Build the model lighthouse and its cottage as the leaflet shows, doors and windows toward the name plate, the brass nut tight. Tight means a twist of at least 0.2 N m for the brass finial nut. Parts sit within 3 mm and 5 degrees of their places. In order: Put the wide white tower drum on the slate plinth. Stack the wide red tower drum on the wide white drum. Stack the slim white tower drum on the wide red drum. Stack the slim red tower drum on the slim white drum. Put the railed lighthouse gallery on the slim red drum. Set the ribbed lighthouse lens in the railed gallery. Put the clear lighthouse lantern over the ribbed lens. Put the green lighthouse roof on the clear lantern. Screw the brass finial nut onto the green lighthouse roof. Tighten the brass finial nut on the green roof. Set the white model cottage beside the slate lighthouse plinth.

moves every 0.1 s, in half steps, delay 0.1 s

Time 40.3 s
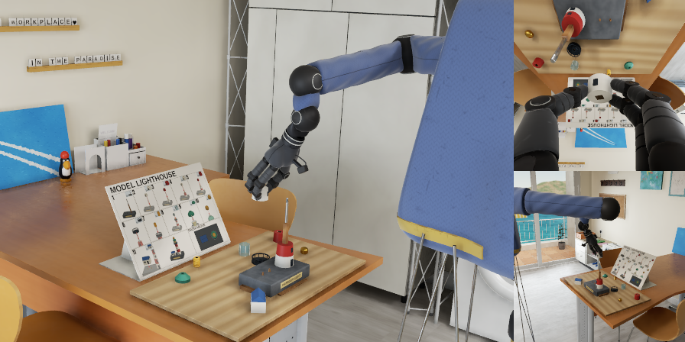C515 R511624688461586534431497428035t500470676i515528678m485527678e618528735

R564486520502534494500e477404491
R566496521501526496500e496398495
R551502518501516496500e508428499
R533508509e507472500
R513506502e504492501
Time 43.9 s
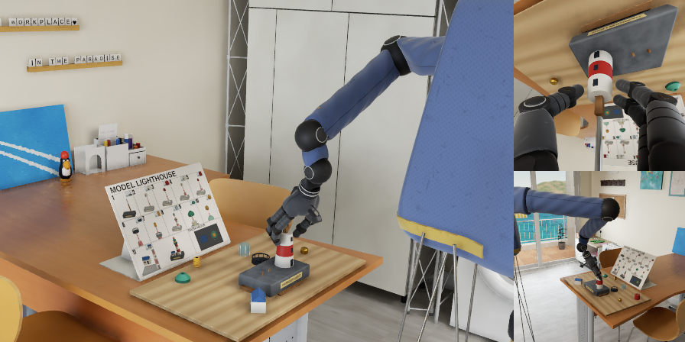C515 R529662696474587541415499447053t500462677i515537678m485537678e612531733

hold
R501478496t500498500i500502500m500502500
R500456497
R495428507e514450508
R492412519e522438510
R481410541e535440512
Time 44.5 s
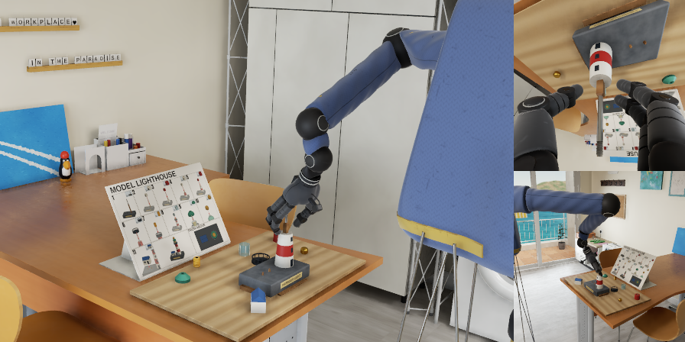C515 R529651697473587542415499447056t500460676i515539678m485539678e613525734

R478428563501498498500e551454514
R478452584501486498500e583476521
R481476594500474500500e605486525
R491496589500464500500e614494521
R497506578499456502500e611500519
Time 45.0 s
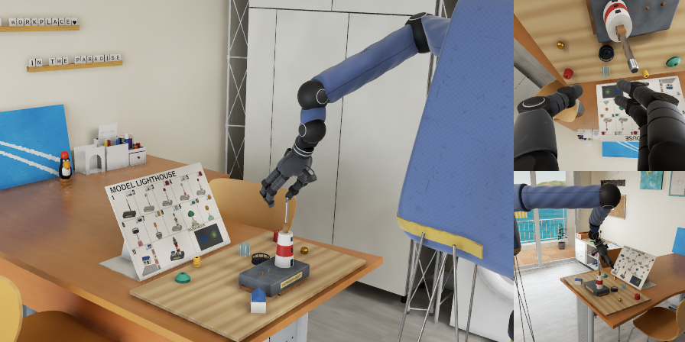C515 R523638717470587538422500437057t500460676i515539678m485539678e629514738

R498516572500450503500
R502520574500446503500
R508528576500446503500
R511536578499444504500e575524504
R515544579499440504500e558522501
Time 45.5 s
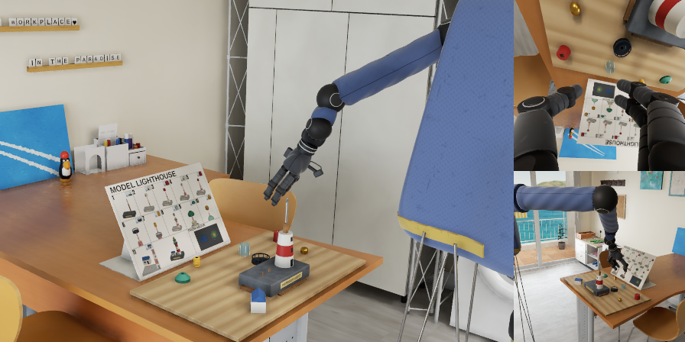C515 R523644737456588520459501409057t500460676i515539678m485539678e654516741

R517548580500438503500e540532502
R520552575500440503500
R523556572500440503500
R521556571500440503500e478546499
R522560567502440501500e457550499
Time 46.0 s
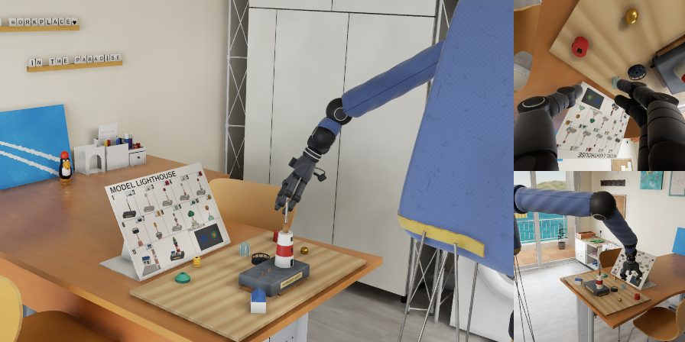C515 R528658758452587493514500401057t500460676i515539678m485539678e661522741

R524564560502446501500e438546498
R517560553502456501500e436554494
R513554541502470501500e444556493
R508544523501484498500e454548492
R502524511e469526493
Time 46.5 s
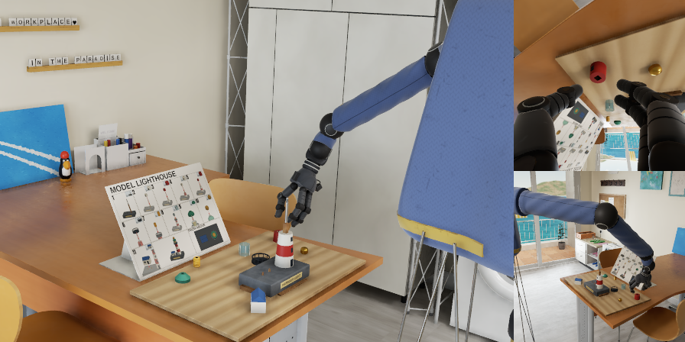C515 R532675772458587474552500415057t500460676i515539678m485539678e648534740

hold
R500498497
hold
R500498497
hold
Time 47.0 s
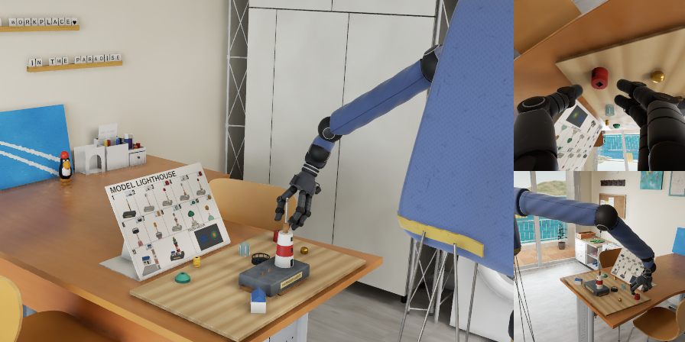C515 R532677773458587474553500415057t500460676i515539678m485539678e645536740

hold
hold
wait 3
R500494497
hold
hold
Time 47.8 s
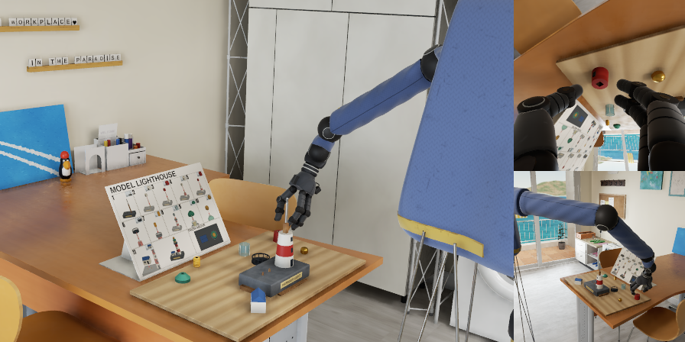C515 R532677773458587474553500415057t500460676i515539678m485539678e645536740

hold
R491510491t500501500i500499500m500499500
R480524486t500504499i500496499m500496499
R479536485t500503500i500496500m500496500
R485540490t500504500i500497500m500497500
R491534491t500509499i500493499m500493499
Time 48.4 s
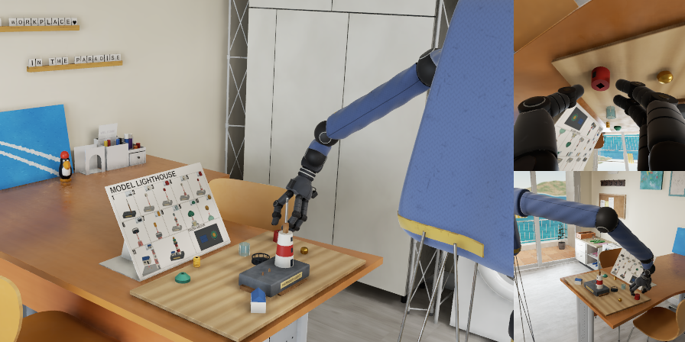C515 R529682771459587474553500415051t500462676i515536678m485536678e641540739

R496520495t500501500i500498500m500498500
R502508497m500500501
Rm500502501
Ri500501500
R500496497
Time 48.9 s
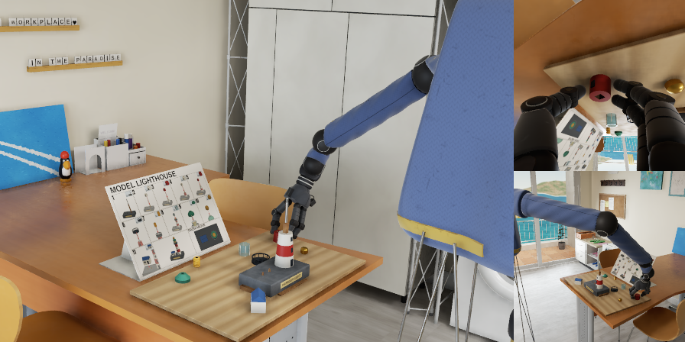C515 R528688770458587474553500415046t500465676i515533678m485534678e639544738

Rt500503500i500496500m500495499
Rt500504500m500494499
Ri500495500
Rt500504500i500495500m500495500
Rt500504500i500496500m500496500
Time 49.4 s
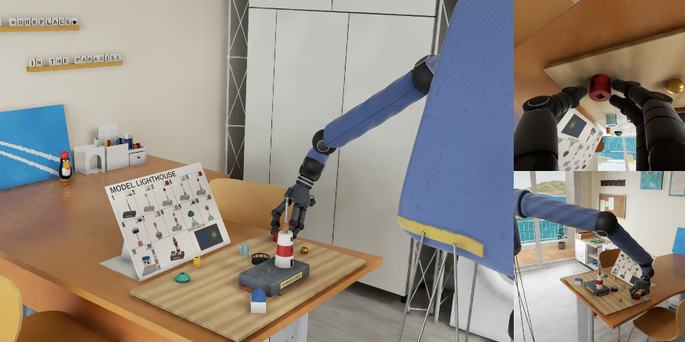C515 R528688770458587474553500415038t500468676i515529678m485528678e639544738

Rt500504500i500496500m500496500
Rt500504500i500495500m500496500
Rt500500501i500499500m500500501
Rt500505499i500496499m500496499
Rt500511496i500492497m500492497
R500494497t500515494i500489496m500488496
R500478493
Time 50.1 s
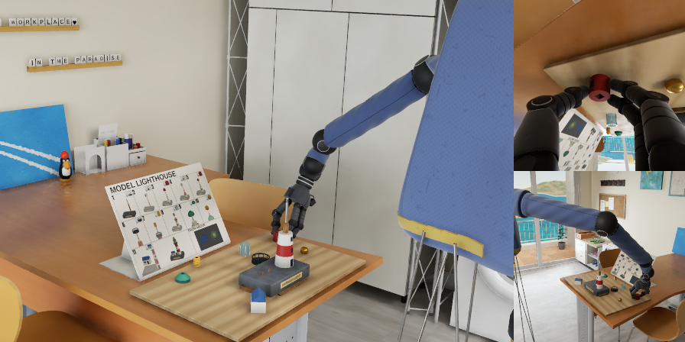C515 R528688770458587474553500415030t500472676i515525678m485525678e639544738

R500458486500504500500t500515495i500488496m500488496
R502434470500516500500i500488497
R502418452500528500500t500514496
R502412445500542500500e585464508
R502416441499552502500e585472504
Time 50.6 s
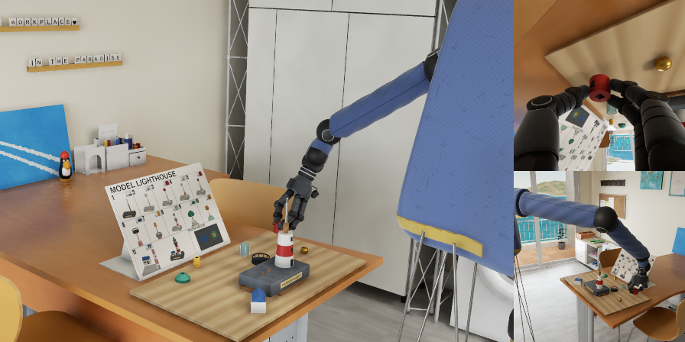C515 R528675765456587479543500410029t500473676i515524678m485524678e651537740

R501422440499556502500e576482500
R501426440497558500500e557488499
R499428438497558500500e537484499
R499428436500558500500
R498428433500558500500
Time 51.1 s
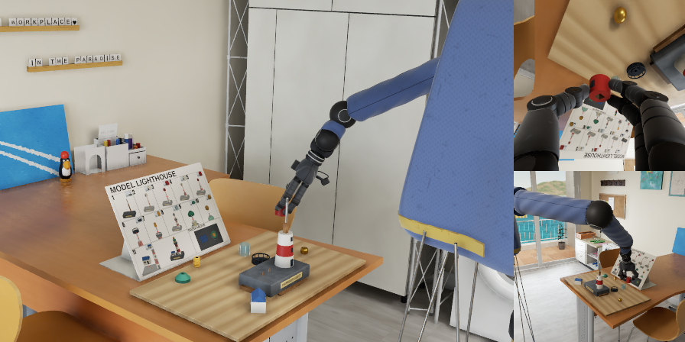C515 R529655750450587504492500400029t500473676i515524678m485524678e669530740

R498432430498558499500
R497436432498556499500
R495442433500554497500
R497448434500550497500
R496450436500548497500
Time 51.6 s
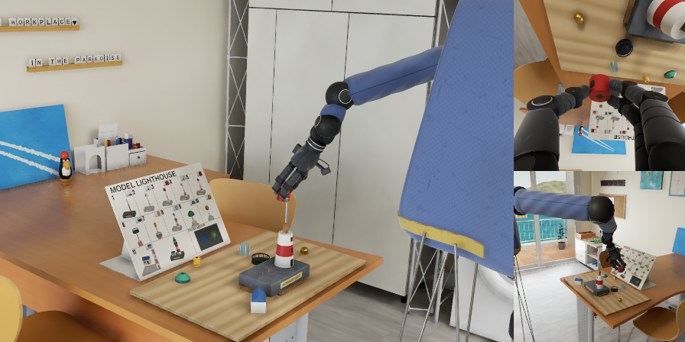C515 R529638733459587528442499418029t500473676i515524678m485524678e663525741

R498454437500548497500
R496458436501548496500
R495460433501548496500e361456483
R495462433501546496500e362444474
R495468433501544496500e365430466
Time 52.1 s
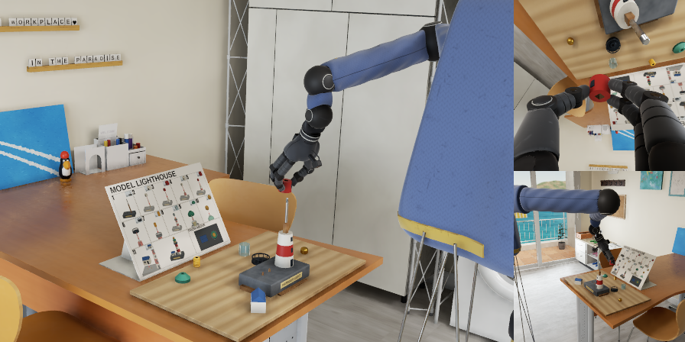C515 R529626717474586543413498450029t500473676i515524678m485524678e635518739

R498476433499540494500e362410452
R498478430501536496500e366398443
R500492427501528496500e382426442
R501500440499518494500e416452453
R502506462e450474470
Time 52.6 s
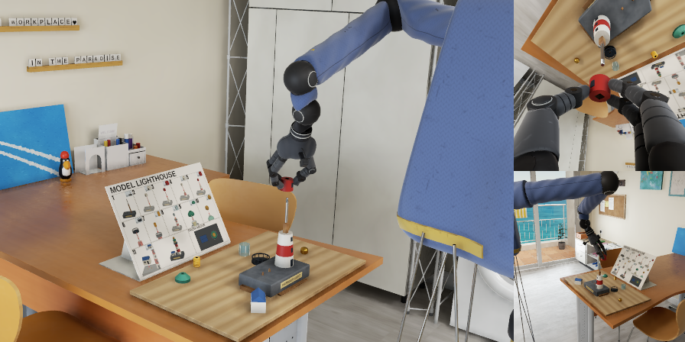C515 R529621700489586549402498481029t500473676i515524678m485524678e601496727

R504508483e481494489
R502502494e493500495
Re500504500
hold
hold
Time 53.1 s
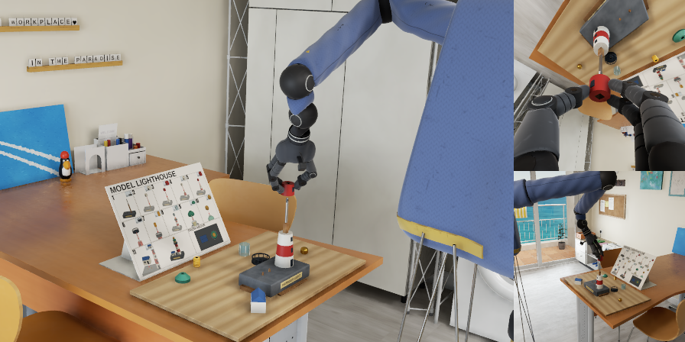C515 R529622696492587549401500485029t500473676i515524678m485524678e594492723

hold
hold
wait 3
R501498496
hold
hold
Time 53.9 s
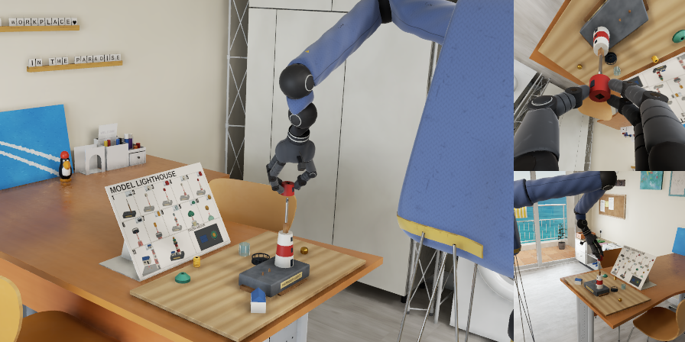C515 R529622695492587549401500485029t500473676i515524678m485524678e594492723

R501504498497500500500e511500505
R501512498493500500500e515494506
R500516497e509494504
R501520496497500500500e500496500
R501538496e486506495
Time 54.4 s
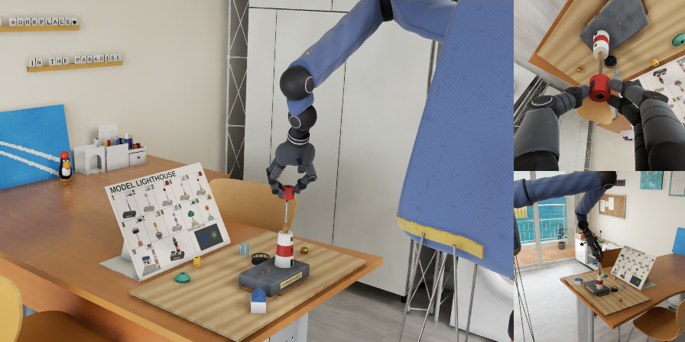C515 R529626695493588546401500485029t500473676i515524678m485524678e595491723

R500558497499500502500e486528500
R500568497e486546502
R502568497e489554505
R502556497500498500500e494548505
R502546497500496500500e498542506
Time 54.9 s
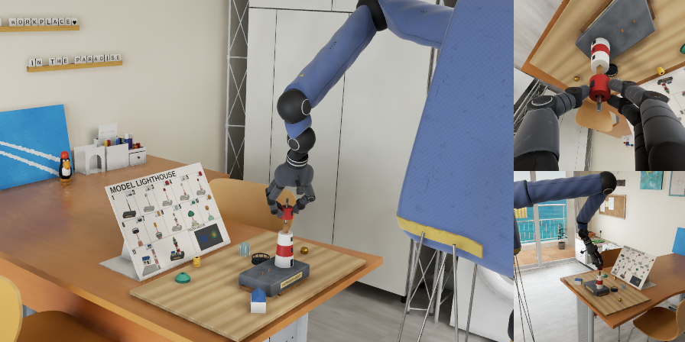C515 R529642695492589545401499485029t500473676i515524678m485524678e590498722

R501538496499494502500e504536508
R501536496500490500500e510530510
R502526497e505526506
R502516497t500511497i500492498m500491498e504520505
R500504497t500504499i500497499m500497499e508506506
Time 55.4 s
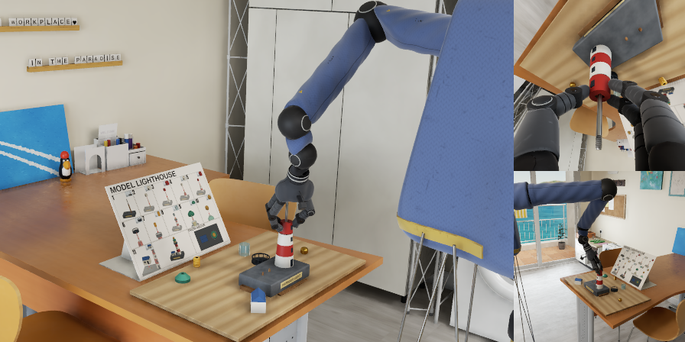C515 R529652695490589545402500479029t500473676i515524678m485524678e589506722

Rt500499500i500501500m500501500e505508503
Rt500498500i500502500m500502500
Rt500497500i500503500m500503500
Rt500496500i500504500m500504500
Rt500493500i500509500m500508500
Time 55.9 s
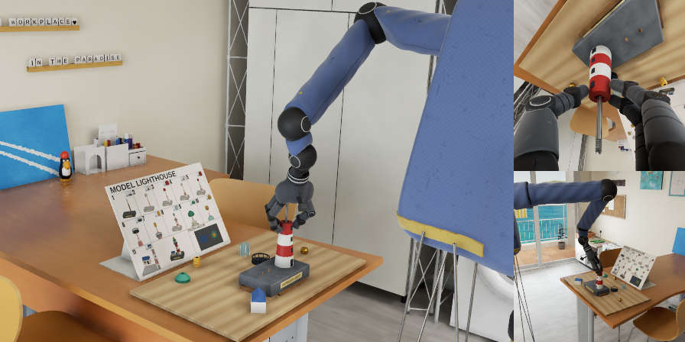C515 R529653695490589545402499479035t500470676i515527678m485527678e589507722

Rt500495500i500507500
hold
hold
hold
hold
R500478497499498502500t500491500i500509500m500509500
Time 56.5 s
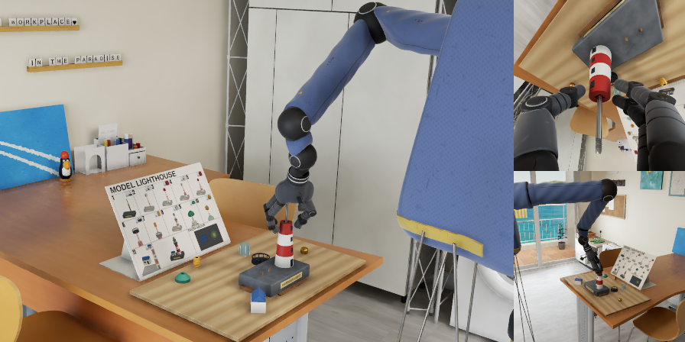C515 R529653695490589545402499479048t500464676i515535678m485535678e589507722

R500452497499494502500t500485500i500515500m500515500
R499424502494478501500i500513500m500513500e562444524
R495406511490460500500e609430540
R485400529490448503500e642440548
R477416543490442503500e655460547
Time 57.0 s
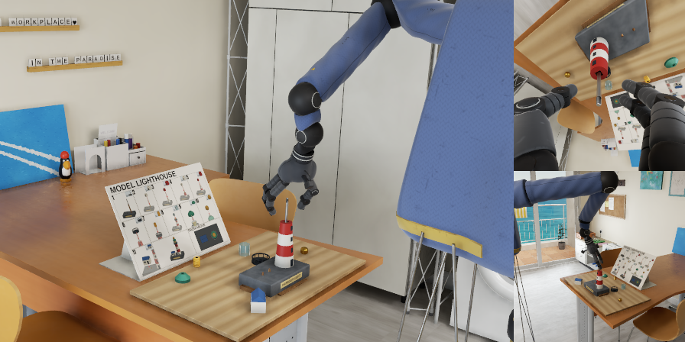C515 R528636697481591538409498460076t500450676i515548678m485548678e601496727

R470474553493442500500e622502539
R464534558495444497500e577538530
R465576554496450492500e537556521
R472592544495458489500e502564511
R478600531495472487500e478564504
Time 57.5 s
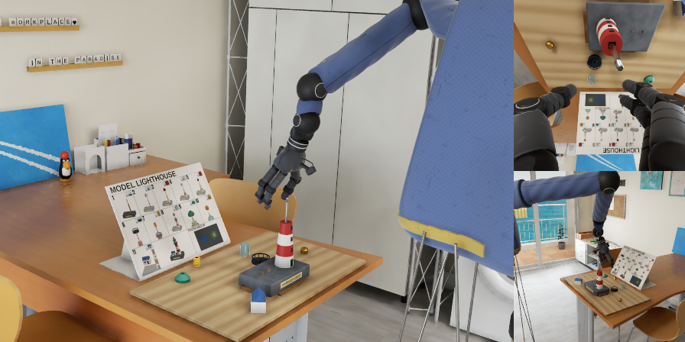C515 R520640711472594520438498421077t500449676i515549678m485549678e624496735

R482602526494488488500e456566496
R486604524492498487500e445570491
R485604521493500485500e443572487
R485596519494500488500e460590491
R489586516496500492500
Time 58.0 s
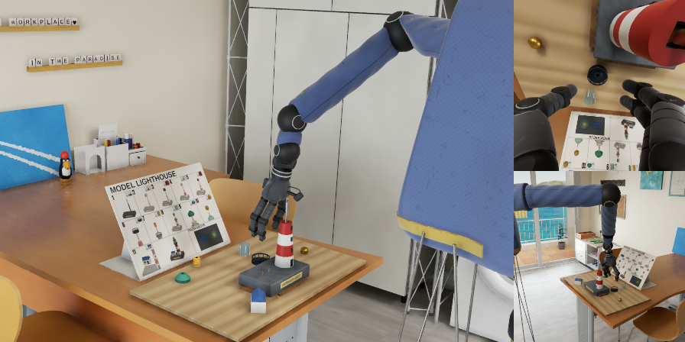C515 R515668718483598511445500416077t500449676i515549678m485549678e612513733

R495564511e507598500
R497538505e518578503
R502518501e507538500
Re498510499
hold
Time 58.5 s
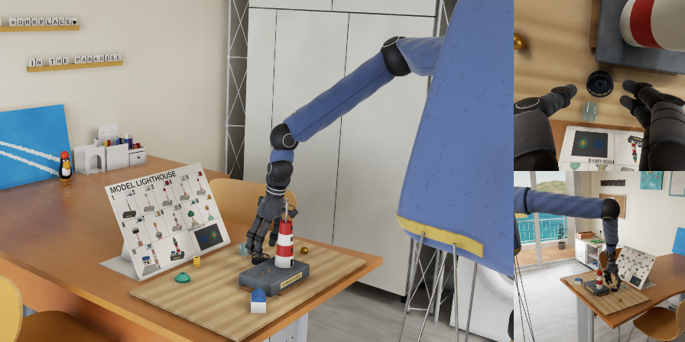C515 R513681720485599509445500416077t500449676i515549678m485549678e611531733

hold
hold
R499508502t500502500i500498500m500498500
R495520504501500498500t500503500
R493528503t500503500i500497500m500497500
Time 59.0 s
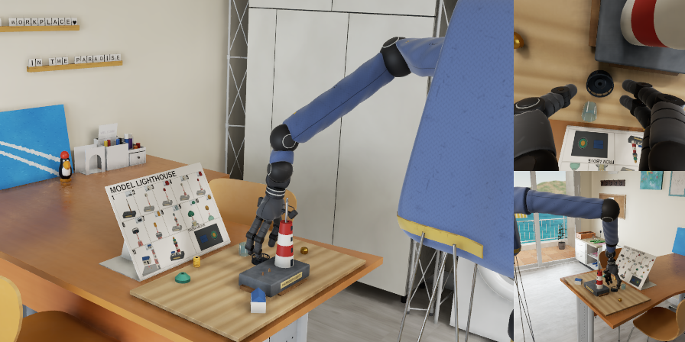C515 R513682721485598509445500416076t500450676i515548678m485548678e611532733

R493530500t500504500i500497500m500497500
R497524498t500510499i500492499m500492499
R498514499t500502500i500498500m500498500e504528498
R500504500
hold
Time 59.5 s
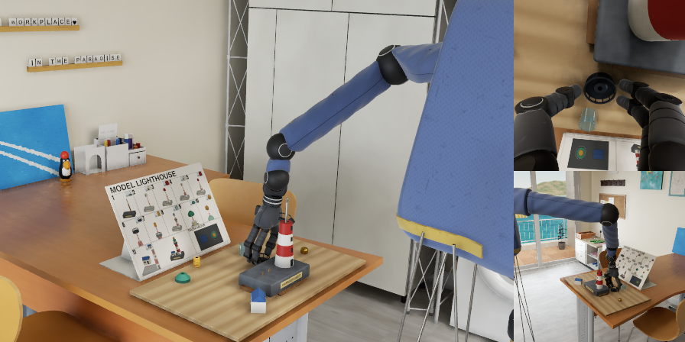C515 R512689722486599510445500416063t500457676i515543678m485543678e609537731

R500496497
hold
Rt500504500i500496500m500496500
Rt500505500i500495500m500495500
Ri500495500
Rt500505500i500495500m500495500
Rt500505500i500495500m500495500
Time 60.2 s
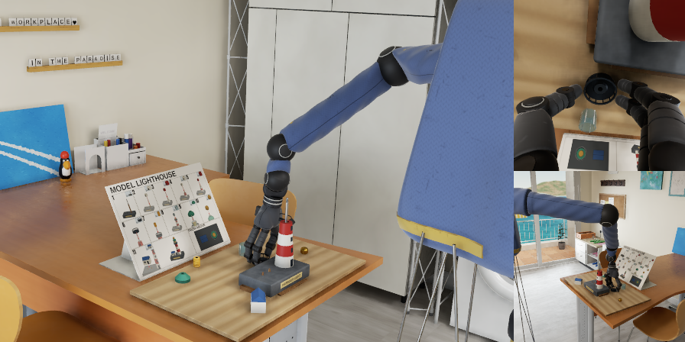C515 R512689722486599510445500416058t500459676i515540678m485540678e609538731

Rt500505500i500495500m500495500
Rt500505500i500495500m500495500
Rt500502500i500499500m500499500
Rt500506499i500496499m500496499
Rt500511497i500492498m500492498
R500494497t500512497i500491498m500491498
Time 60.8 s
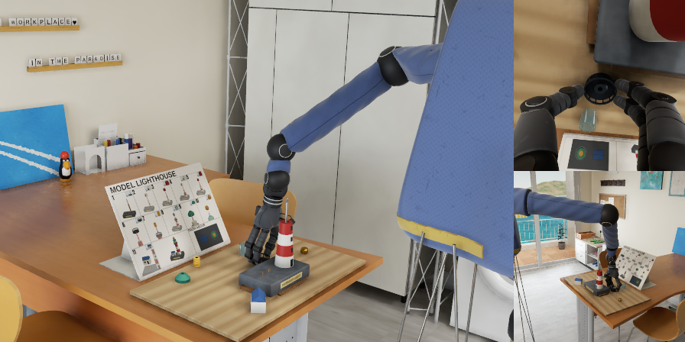C515 R512689722486599510445500416051t500463677i515536678m485536678e609538731

R500476497t500513497i500490498m500490498
R501454498
R502424497503500507500
R505400493507500515500e551446521
R507386493512498521500e569442524
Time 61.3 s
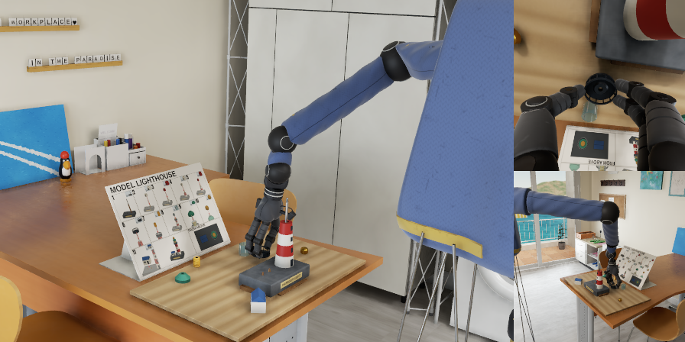C515 R512680721484598511445500416048t500464676i515535678m485536678e613533733

R508388489514494525500e579448523
R509392487513492524500e577450520
R510392485512490518500e567452515
R510388482506490509500e548446509
R511390478501492498500e526436501
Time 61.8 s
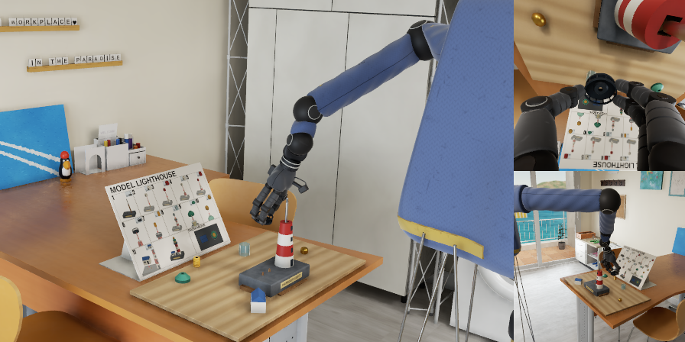C515 R514651719464591520450500413048t500464676i515535678m485536678e632517739

R516396470495492487500e503434495
R518398461489492478500e485428490
R526418450487492474500e475436487
R534440441488492472500e472450488
R538470439491494479500e475472490
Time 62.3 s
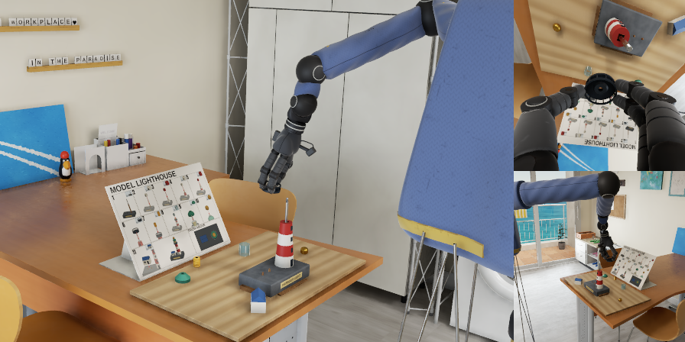C515 R519625711473595513457500410048t500464676i515535678m485536678e634499738

R536496442493496485500
R530512453495498489500
R521516463
R513514475
R509510484498498499500
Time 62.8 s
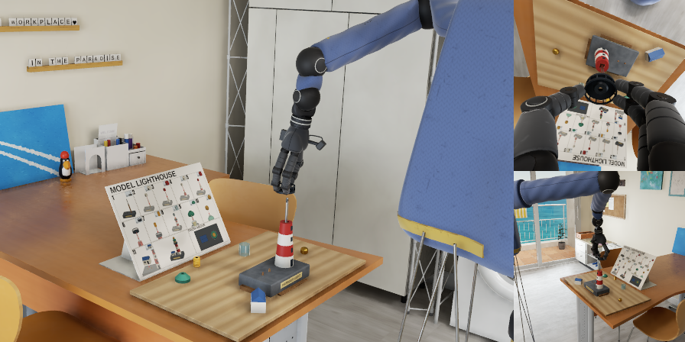C515 R528623698484598508460501408048t500464676i515535678m485536678e630496736

hold
hold
hold
hold
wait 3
R501500498502500501500
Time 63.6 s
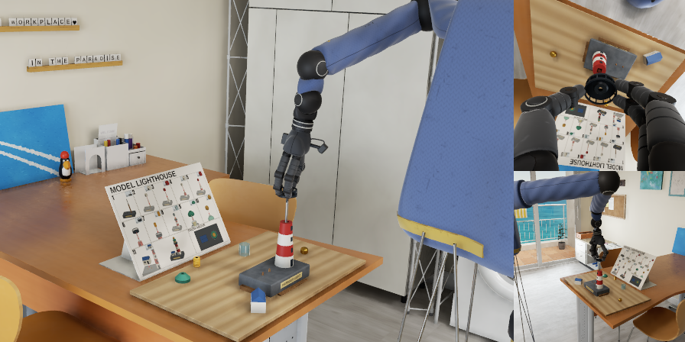C515 R529625696484599507461500408048t500464676i515535678m485536678e630497736

R501502498503500502500
R502504497505500503500
R502506497505500503500
R501510498
R501508498
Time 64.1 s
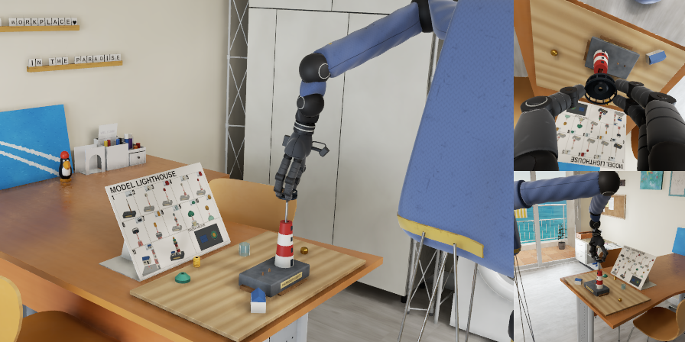C515 R529627697482598509461502408048t500464676i515535678m485536678e631498737

R500504497
hold
hold
hold
R501514496
R501534496e498520503
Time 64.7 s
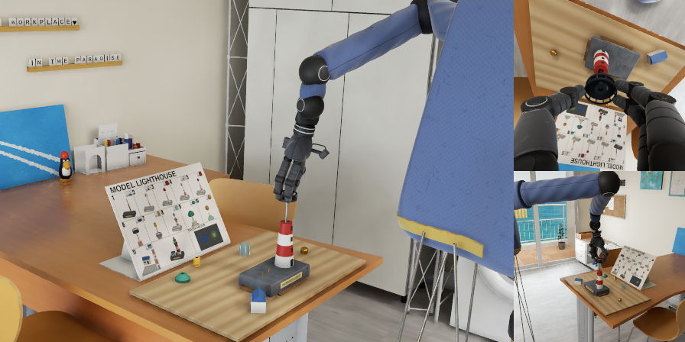C515 R529628697482598510461502408048t500464676i515535678m485536678e630499737

R501550498e495534504
R500554497e490538503
R501552496e495540504
R501544496500500503500e496534502
R502530497
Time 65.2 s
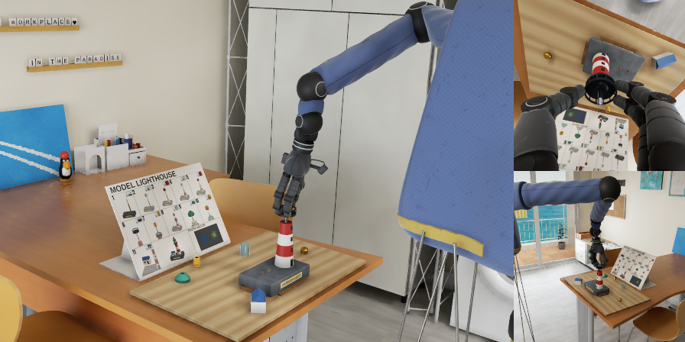C515 R529641697482598509461502408048t500464676i515535678m485536678e627507737

R501514496t500509498i500493499m500492499
R500504497t500503500i500498500m500497500
R500500497t500499500i500501500m500501500
Rt500498500i500502500m500502500
Rt500497500i500503500m500503500
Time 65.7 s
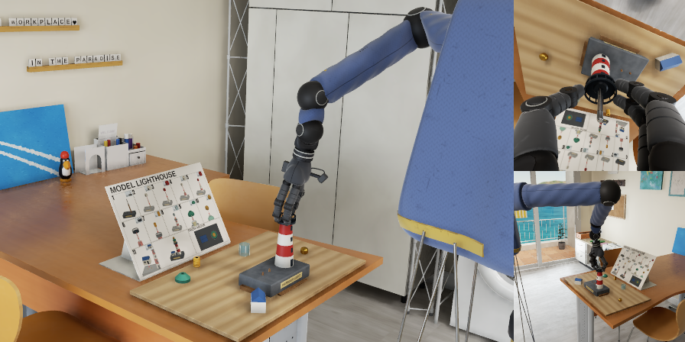C515 R529646697481598509461501408051t500463677i515536678m485537678e627510737

Rt500496500i500504500m500504500
Rt500492500i500508500m500508500
Rm500506500
Ri500504500
Rm500501500
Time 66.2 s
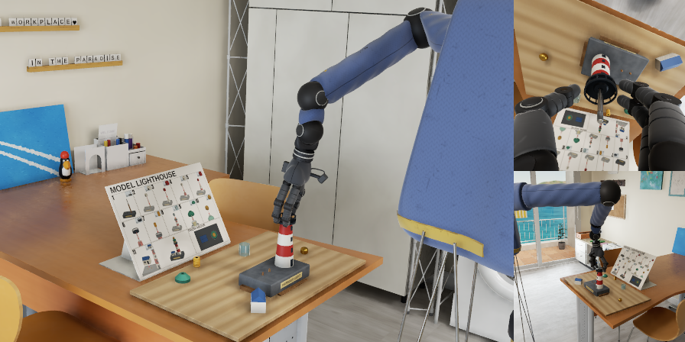C515 R529646697481598509461501408067t500455677i515544678m485544678e627510737

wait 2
R494482498
R483466500t500504500i500496500m500496500
R454456507502498504500t500512500i500488500m500488500
R428460513506496509500t500512500i500488500m500488500e476484493
R411476516507494517500t500511500i500489500m500488500e471500492
